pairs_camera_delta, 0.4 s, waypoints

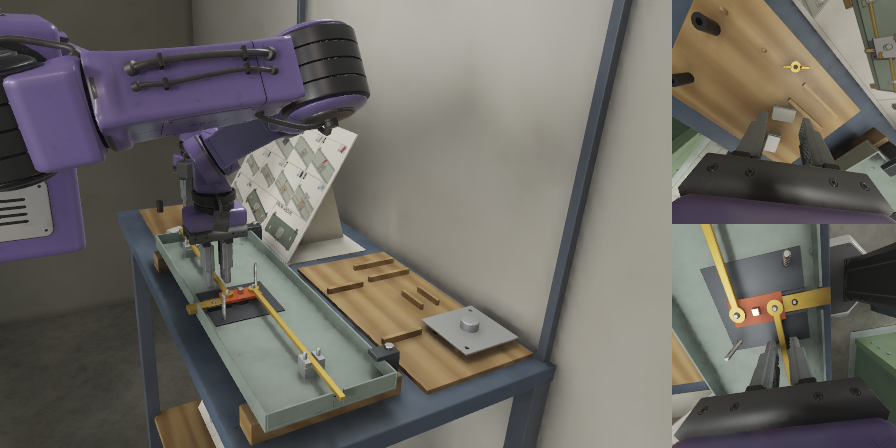R -202 87 908, -5 93 37, -87 14 -47, 18. L -318 -40 1232, -6 93 36, 88 22 -43, 45. Base. Camera 483, 5 -93 -36

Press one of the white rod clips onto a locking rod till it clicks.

R: position x=+6 y=-18 z=-13 rotation rx=+0.1 ry=+0.0 rz=+0.1 | L: position x=-3 y=+31 z=+11 rotation rx=-0.2 ry=+0.5 rz=-0.1
